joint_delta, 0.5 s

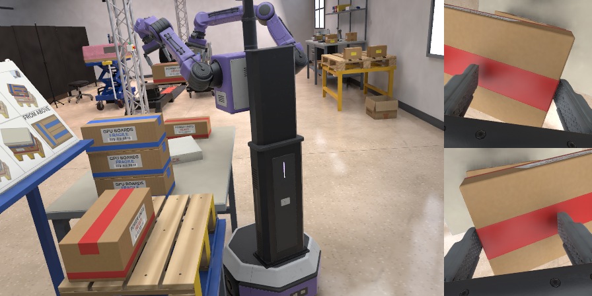R joints 149 -5 55 72 2 -78 102, 482 126 427, 15 30 -94, 43 84 33, 94. L joints 143 19 15 54 38 -126 19, 563 286 429, -17 -30 -94, 42 84 -34, 94. Torso joints 714. Base. Camera -1346 770 565, 87 -36 -32, -41 -91 -9

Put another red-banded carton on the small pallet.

R510508505515490546496500 L515507510526518503504500 B441498548
